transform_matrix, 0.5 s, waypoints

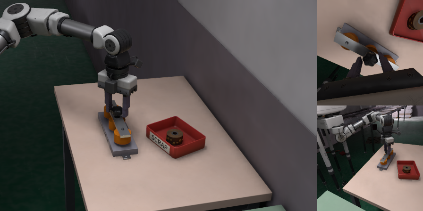R 721 -30 89, 1 -1 -100, 67 -74 1, 48. Camera 330 -1386 882, 32 82 -48, 94 -33 5
matrix: 0.742 0.670 0.009 0.721 0.670 -0.742 -0.007 -0.030 0.001 0.011 -1.000 0.089; gripper: 0.048

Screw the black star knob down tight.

matrix: -0.170 0.985 0.010 0.722 0.985 0.170 -0.007 -0.030 -0.008 0.009 -1.000 0.089
